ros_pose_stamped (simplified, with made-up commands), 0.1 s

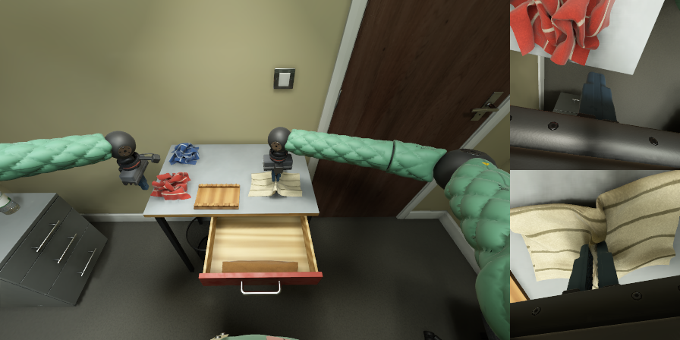R 735 -86 846, 0 0 -100, 6 -100 0, 8. L 660 430 883, 0 0 -100, -100 0 0, 0. Base. Head 0 46. Camera 144 3 1517, 69 0 -72, 0 -100 0
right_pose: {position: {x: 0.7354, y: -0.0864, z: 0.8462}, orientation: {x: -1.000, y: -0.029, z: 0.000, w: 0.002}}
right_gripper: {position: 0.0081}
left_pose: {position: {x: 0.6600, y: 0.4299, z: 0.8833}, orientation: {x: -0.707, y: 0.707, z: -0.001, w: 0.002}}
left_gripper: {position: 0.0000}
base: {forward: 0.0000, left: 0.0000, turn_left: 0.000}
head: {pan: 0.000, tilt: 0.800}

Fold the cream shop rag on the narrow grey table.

right_pose: {position: {x: 0.7343, y: -0.0866, z: 0.8729}, orientation: {x: -1.000, y: -0.028, z: 0.001, w: 0.000}}
right_gripper: {position: 0.0043}
left_pose: {position: {x: 0.6602, y: 0.4298, z: 0.8829}, orientation: {x: -0.707, y: 0.707, z: -0.001, w: 0.002}}
left_gripper: {position: 0.0002}
